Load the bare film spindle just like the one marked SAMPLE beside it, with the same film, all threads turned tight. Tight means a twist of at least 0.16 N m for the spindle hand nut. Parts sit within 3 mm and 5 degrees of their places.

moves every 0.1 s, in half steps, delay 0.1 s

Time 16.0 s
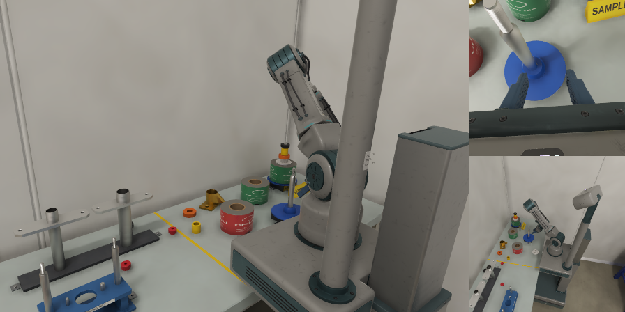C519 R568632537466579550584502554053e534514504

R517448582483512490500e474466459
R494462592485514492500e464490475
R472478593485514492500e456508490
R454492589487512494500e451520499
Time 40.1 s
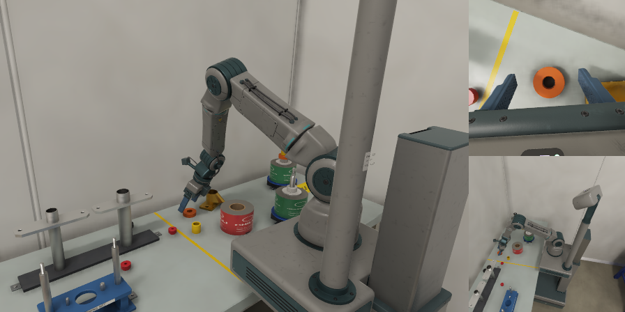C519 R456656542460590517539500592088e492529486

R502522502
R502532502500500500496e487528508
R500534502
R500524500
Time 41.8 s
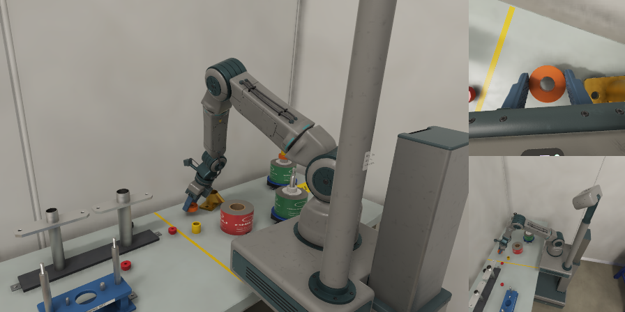C519 R460653541461590520545500589050e495522483

R565408491500538500500
R571412490498540500500e550420453
R575416488498540500500e556426452
R579420489500540498500
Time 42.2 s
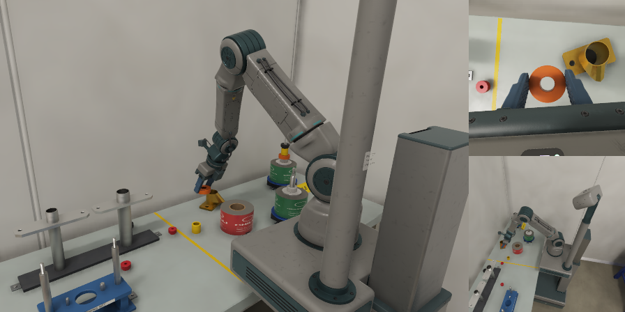C519 R474633540468590530568500573050e506505474

R585424490500540498500
R587426490498538500500
R589430488498538500500
R593432489500540498500
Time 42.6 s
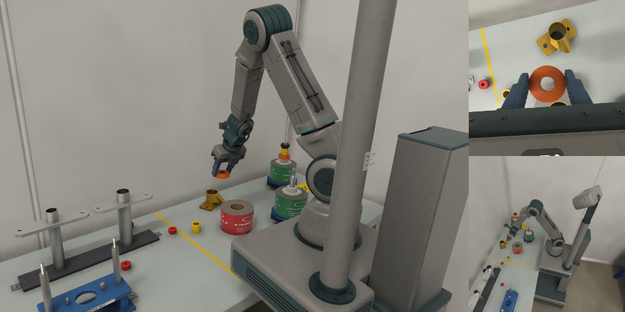C519 R492616538477590537586501551050e519492462

R596436491500540498500
R598442493498540498500
R602448496498540498500
R607456499500540498500
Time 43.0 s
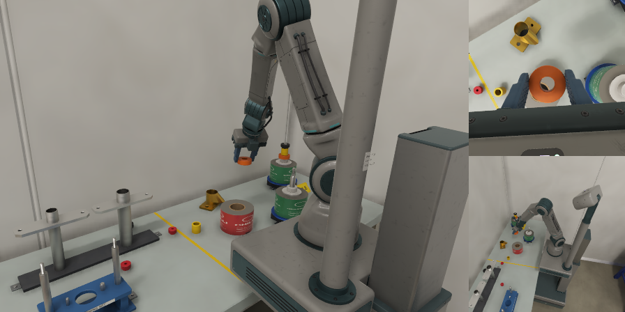C519 R512603536489590542597501524050e523487448

R611466503500540498500
R613488511500540498500
R611512515500540498500
R602536520500538498500
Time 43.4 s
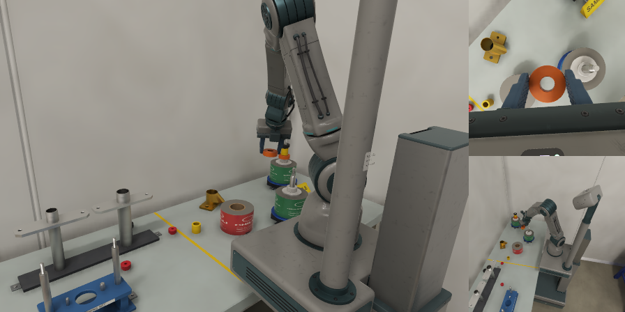C519 R536598538502590543600500495050e522487449

R588548520500534500500
R566542513502526500500
R545526506502518498500
R524510499500510498500
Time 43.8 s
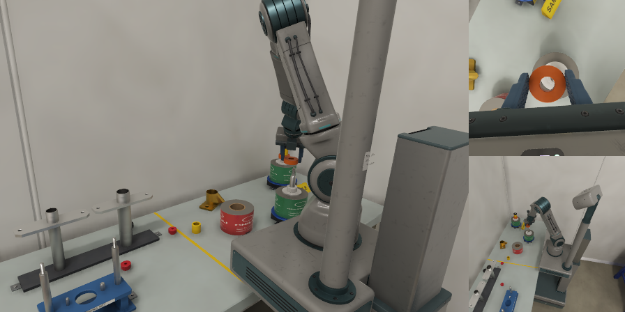C519 R553607541511590542596500473050e523490461

R506502499
hold
hold
R498514500
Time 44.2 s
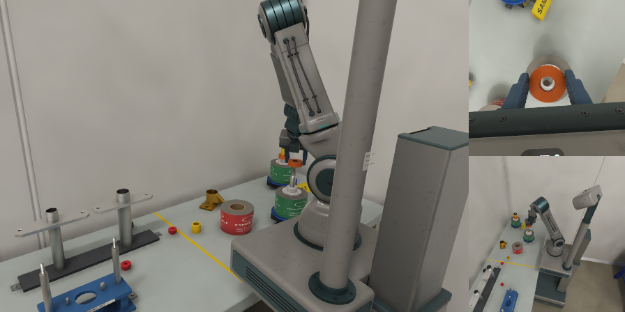C519 R555607541513590541595500470050e522490462

R496528501
R498534500
R498536500502500502500
R500536500
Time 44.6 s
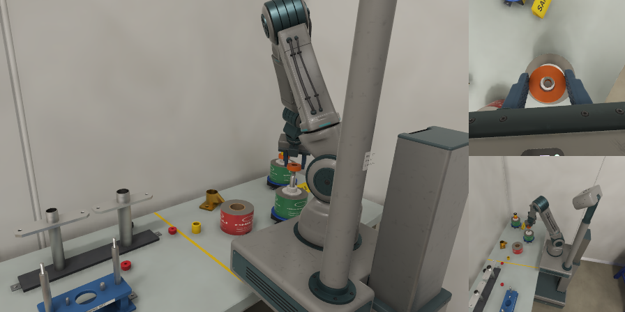C519 R554613541513590541595500470050e530490468

R506532497498500500500e576494536
R502526498e567500531
R496522499e558502528
R500522500502500500500e542506527
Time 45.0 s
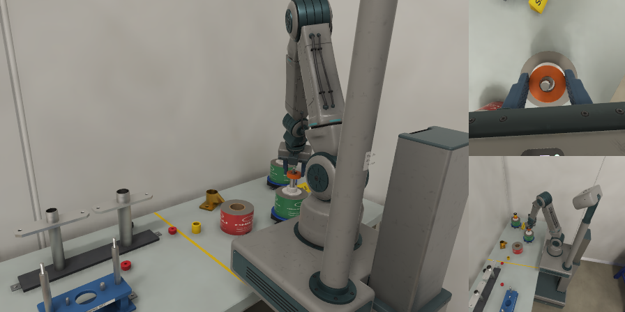C519 R554620541513590541595499470050e545489475

R500524502e528510526
R500524500e522512525
R502528500e526514531
R502534500e531518536
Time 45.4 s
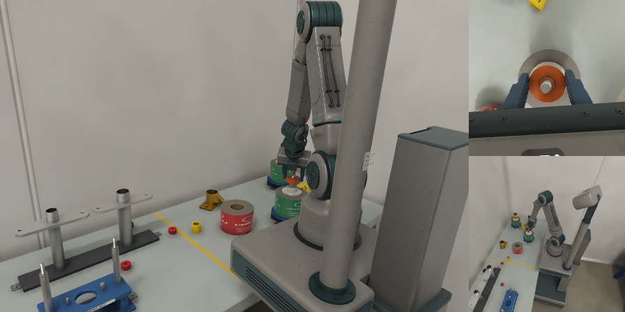C519 R554625541513590542595500470050e550492481

R500528500e524516531
hold
R500508500
hold
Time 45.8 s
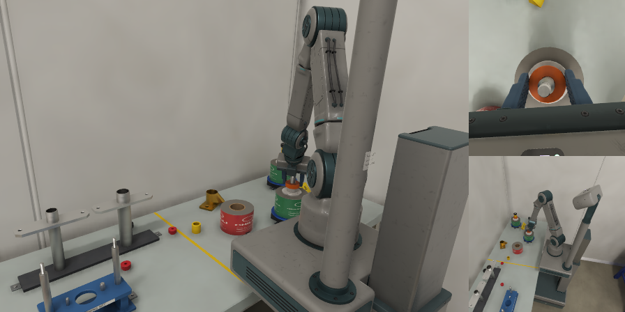C519 R554629541513590542595500470050e553494485

hold
R500508500498500500518
hold
hold
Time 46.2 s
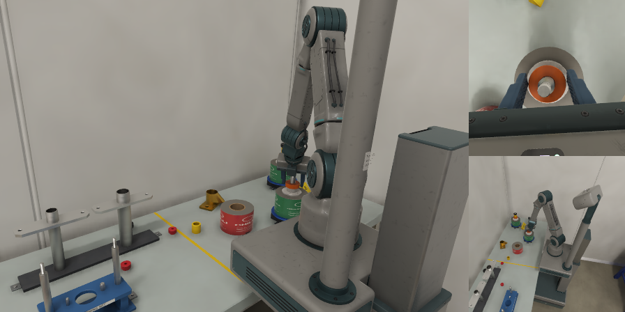C519 R554630541513590542595500470068e553494486

hold
R499488494
R496472488
R487456478500498500500
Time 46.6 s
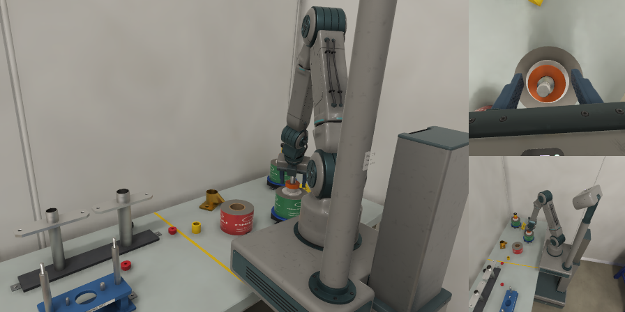C519 R554627540513590542595500470068e552492482

R473446467500496500503
R454446462500492500500e473466419
R429464455498486500500
R413486453496480501500
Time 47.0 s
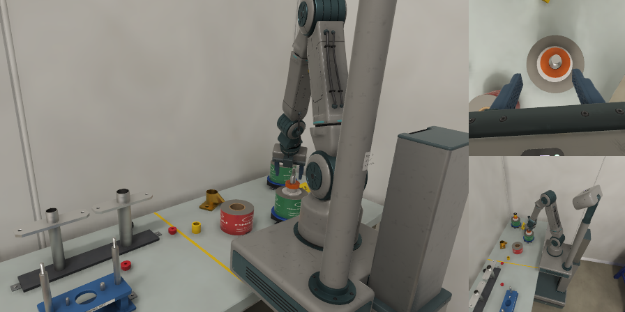C519 R544617532510590542597500476071e546486467

R402506459496474501500
R398518463494470501500
R398528465492468501500
R399534469492466501500
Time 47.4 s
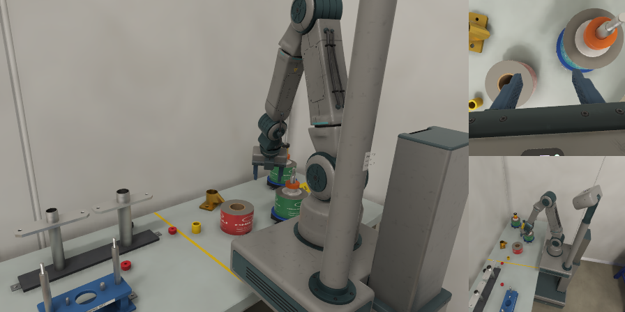C519 R523620523502592539600499497071e540486466

R399538471494464501500
R399538473498464500500
R400538475500464500500
R400538479502464502500
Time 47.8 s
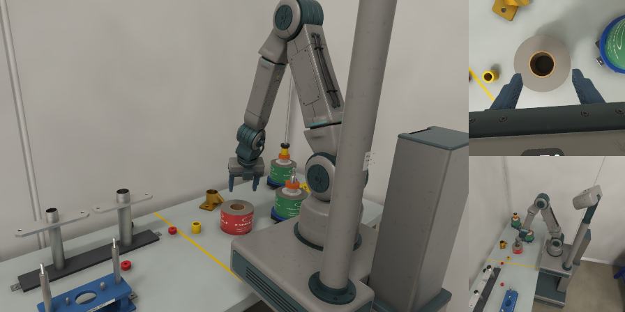C519 R501628517492593536597499524071e531492473

R401540481502466502500
R401542483504468501500
R401546483504472501500
R407550486503476504500
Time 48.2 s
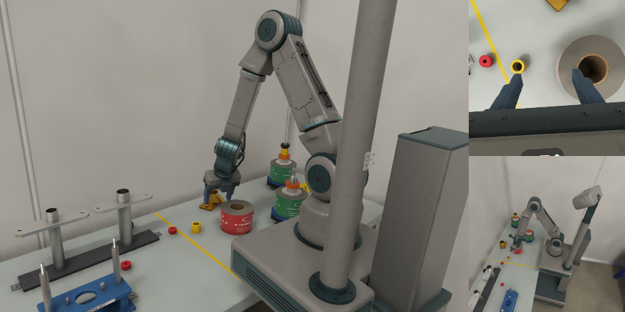C519 R480638512483592536589499546071e520501482

R423560494500482502500
R444564502500488502500
R468556502500492502500
R488538504
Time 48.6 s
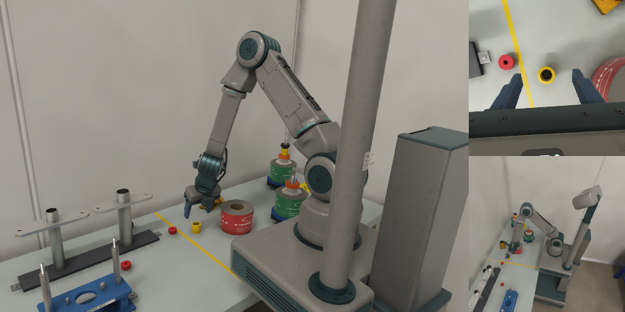C519 R467650511478592534584500555071e511514491

R499518504500498500500
hold
hold
hold
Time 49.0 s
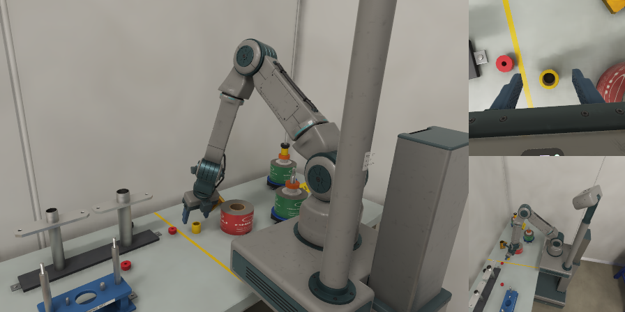C519 R467653512478592533583500556071e511516493

hold
R501512504500500500483
R499524508500500500480
R499532508
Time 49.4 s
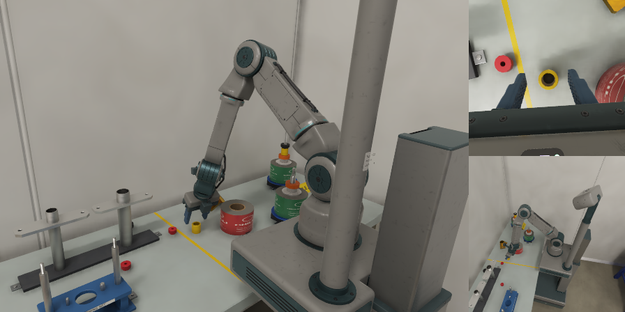C519 R467655513478592533583500556051e510518495

R499534504500500500497
R500532500
R500526500
R500514500
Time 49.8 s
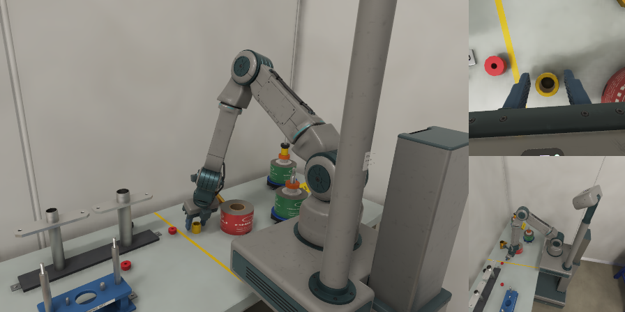C519 R467662513478592533583500556048e509525500

R500504500
hold
hold
R500500500500500500467
hold
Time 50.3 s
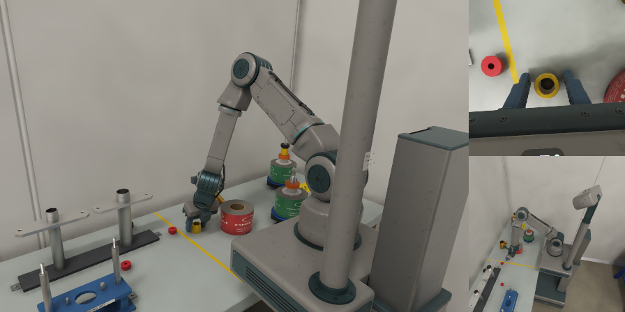C519 R466662513478592533583500556039e509525500

hold
hold
R502488500
R504468501
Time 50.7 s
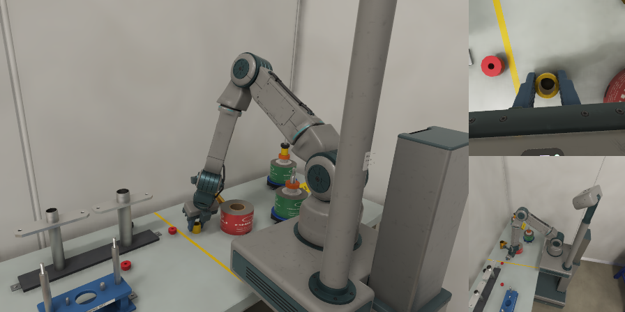C519 R467662513478592533583500556030e509524500

R513444504
R527422508500502500500
R542410514
R555408521500504500500
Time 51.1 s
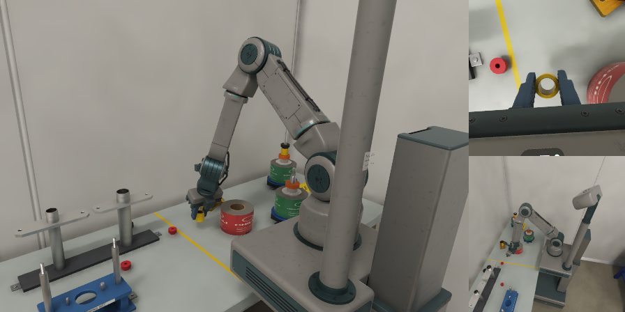C519 R472646515478591534583500555030e517510491

R564412524
R572418526500504500500
R576424528500504500500
R581428529500504500500
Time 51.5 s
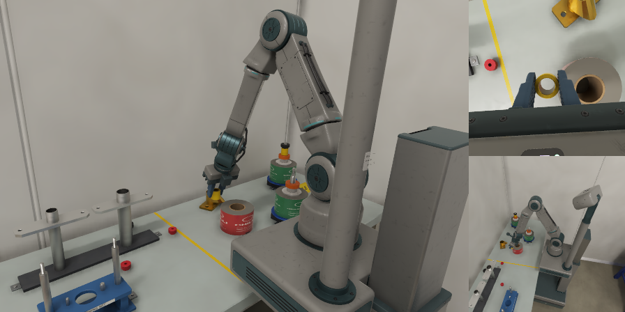C519 R487628521478591535585500553030e530495478

R585434529500504500500
R587440529500506500500
R591444530
R593448530498504498500
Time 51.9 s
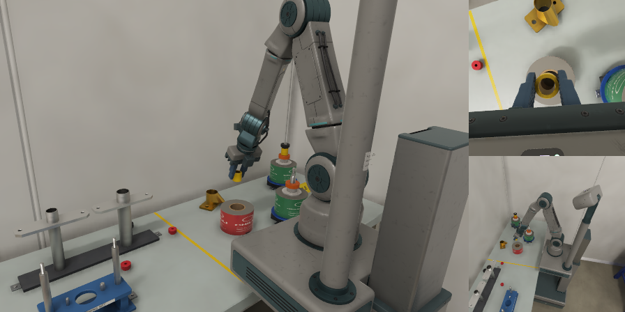C519 R505615528479591535587500550030e538486464

R599456531498504498500
R601462533500504498500
R605470532500506498500
R605478530
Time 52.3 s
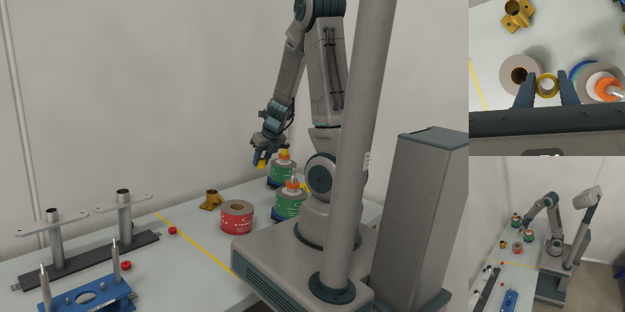C519 R527606535481592535588500547030e545483459

R603490528500504500500
R601502527
R586512521502502500500
R561514516
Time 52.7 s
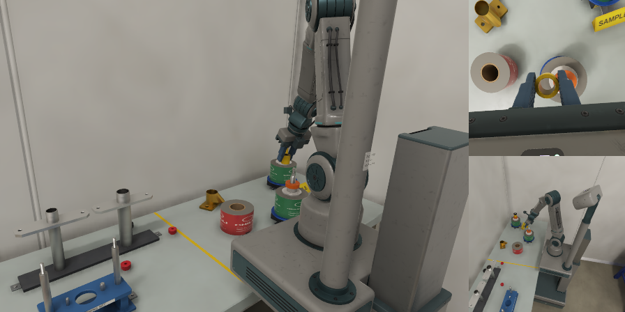C519 R548606541481592536589501545030e550484463

R534510510
R513504504
hold
R500500500
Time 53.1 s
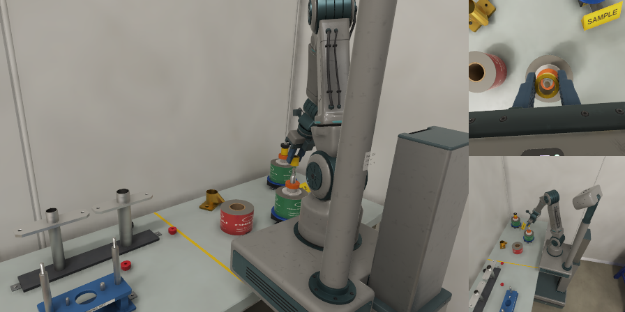C519 R552607542482591536589500545030e551485466

hold
hold
R501512496
R501524492
R501538494
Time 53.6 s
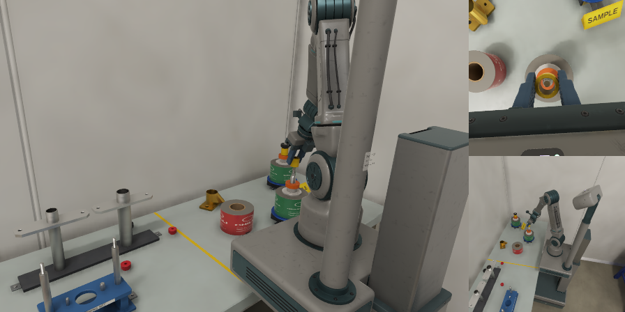C519 R552610541482591536589500545030e552486468

R502546498
R500554502
R500554502
R500546500
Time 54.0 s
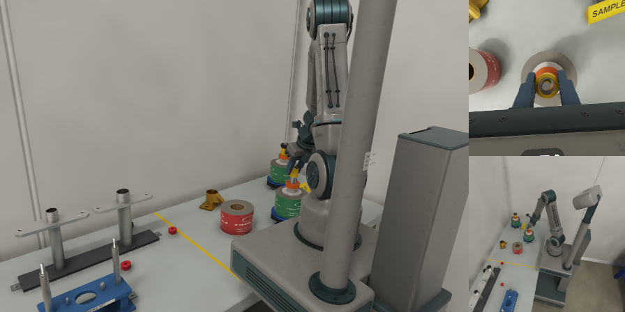C519 R552621541482592536589500545030e553490478

R502534500
R502518502e508510517
hold
hold
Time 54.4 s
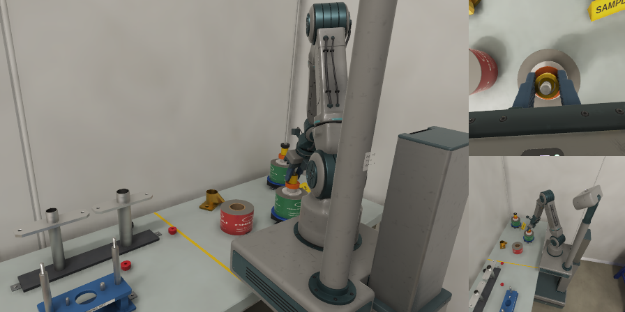C519 R552624541482591536589500545030e554492481

hold
R502510502500502500517
hold
R500504502500500500500
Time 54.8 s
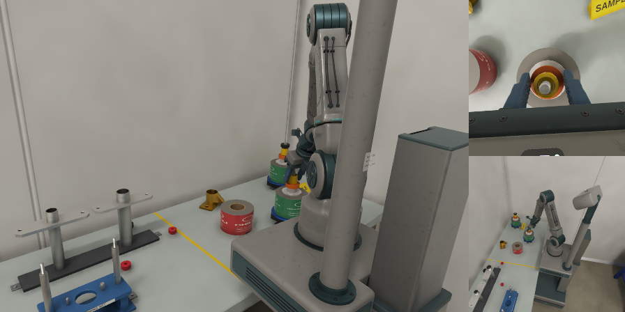C519 R553626541482592536590500544048e554492482

hold
R501488496
R503472490
R486462498500492498512
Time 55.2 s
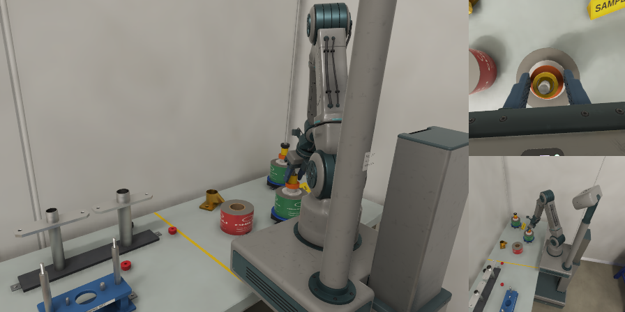C519 R553623540482592536589500545047e555490479

R453464525497480496500
R423474545497472492506
R408484549497468490500
R401488544497466490500
